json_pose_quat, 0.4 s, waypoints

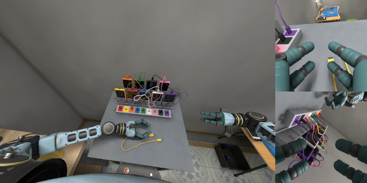R 410 -312 148, 9 97 -21, -58 22 78, 37, tips 19 -27 111, 19 27 111, -19 27 111, -19 -27 111. L 331 -22 71, 21 -92 -32, -97 -16 -17, 21, tips 19 19 131, 19 -18 131, -19 -18 131, -19 19 131. Base. Camera 131 8 623, 66 8 -75, 13 -99 0
{"right": {"position": [0.410, -0.312, 0.148], "rotation": [0.226, -0.212, 0.748, 0.587], "gripper": 0.037, "thumb": [0.019, -0.027, 0.111], "index": [0.019, 0.027, 0.111], "middle": [-0.019, 0.027, 0.111], "ring": [-0.019, -0.027, 0.111]}, "left": {"position": [0.331, -0.022, 0.071], "rotation": [0.319, 0.587, -0.563, 0.486], "gripper": 0.021, "thumb": [0.019, 0.019, 0.131], "index": [0.019, -0.018, 0.131], "middle": [-0.019, -0.018, 0.131], "ring": [-0.019, 0.019, 0.131]}, "base": [0.000, 0.000, 0.000]}

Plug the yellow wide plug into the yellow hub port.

{"left": {"position": [0.321, -0.051, 0.029], "rotation": [0.358, 0.638, -0.511, 0.451]}}
